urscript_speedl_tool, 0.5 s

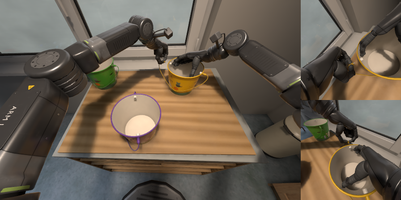R 140 341 439, -52 82 -24, -43 -1 90, 96, tips 12 -13 121, 21 121 114, 4 118 115, -12 122 112, -28 116 93. L 54 335 518, 14 99 -9, -53 0 -85, 0, tips 18 -37 106, 19 -54 108, 6 -45 62, -10 -44 56, -22 -42 51. Base. Head 9 34. Camera 462, -3 78 62, 100 4 0

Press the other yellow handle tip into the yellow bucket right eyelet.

speedl(in_tool([0.000, 0.000, 0.000, 0.00, 0.00, 0.00]), a=5) # right
rq_move(0) # right
set_thumb([0.000, 0.000, 0.000]) # right
set_index([0.000, 0.000, 0.000]) # right
set_middle([0.000, 0.000, 0.000]) # right
set_ring([0.000, 0.000, 0.000]) # right
set_little([0.000, 0.000, 0.000]) # right
speedl(in_tool([0.032, 0.000, 0.008, 0.00, -0.01, -0.02]), a=5) # left
rq_move(255) # left
set_thumb([0.000, 0.000, 0.000]) # left
set_index([0.000, 0.000, 0.000]) # left
set_middle([0.000, 0.000, 0.000]) # left
set_ring([0.000, 0.000, 0.000]) # left
set_little([0.000, 0.000, 0.000]) # left
set_base([0.000, 0.000, 0.000])
set_head([0.00, 0.00])
